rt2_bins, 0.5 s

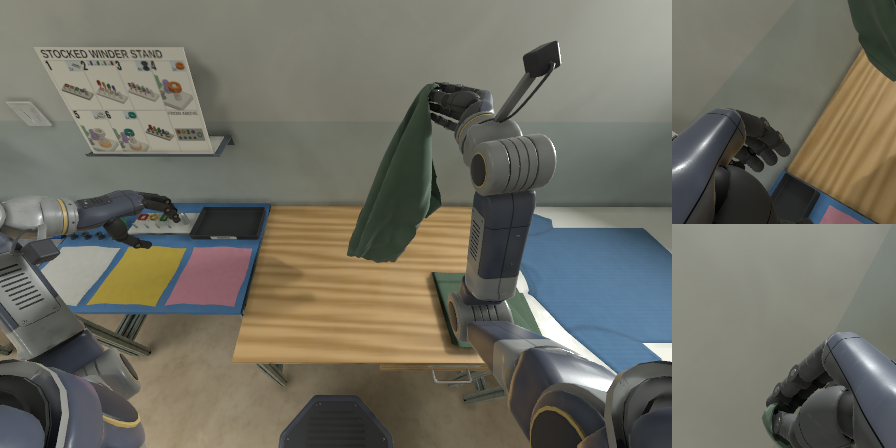R 593 -184 802, 82 57 -1, 57 -82 -11, 0, tips 11 38 124, 21 51 126, 4 53 128, -12 47 122, -28 49 109. L 446 387 572, 21 -15 -96, -78 57 -26, 60, tips 15 -9 124, 21 -84 125, 4 -84 125, -13 -84 122, -28 -87 109. Base. Head 0 49. Camera 112 1 975, 66 0 -75, 0 -100 0

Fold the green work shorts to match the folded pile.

0 132 117 128 190 143 115 255 128 128 128 128 128 128 128 128 128 128 128 128 128 128 128 128 128 128 128 128 128 98 128 128 128 128 128 128 128 128 128 128 128 128 128 128 128 128 128 128 128 128
